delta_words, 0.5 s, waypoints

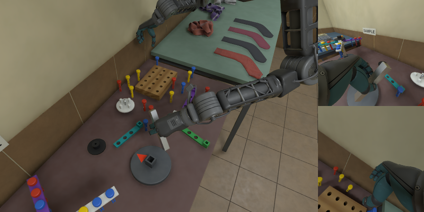R -57 549 956, 0 100 0, -88 0 47, 60, tips 15 9 124, 21 84 125, 4 84 125, -12 85 122. L 9 605 447, -26 86 43, 85 0 52, 17, tips 16 -31 124, 24 -63 125, 7 -63 125, -11 -43 55. Base. Camera 797, 1 74 67, 100 -2 0

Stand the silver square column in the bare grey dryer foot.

R open 1t501500500i500500500m500500500r500500500 L left 12 up 1 near 40 tipaway 18 ccw 14 tipleft 14 close 15t502485496i499508497m500507497r500500500 B500500500
